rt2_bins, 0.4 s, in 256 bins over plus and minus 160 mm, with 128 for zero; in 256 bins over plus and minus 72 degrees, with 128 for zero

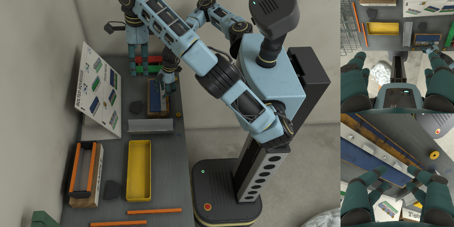R 396 -234 102, 17 13 -98, -61 79 0, 36, tips 19 -26 131, 19 26 131, -19 26 131, -19 -26 131. L 475 17 544, 0 0 -100, 0 -100 0, 112, tips 19 66 131, 19 -66 131, -19 -66 131, -19 66 131. Base. Camera 417 683 1125, -4 -60 -80, -100 5 1

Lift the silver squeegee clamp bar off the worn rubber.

0 138 110 126 128 128 83 173 128 128 128 128 128 128 128 128 128 128 128 128 128 128 128 128 128 128 0 128 128 128 128 128 128 128 128 128 128 128 128 128 128 128
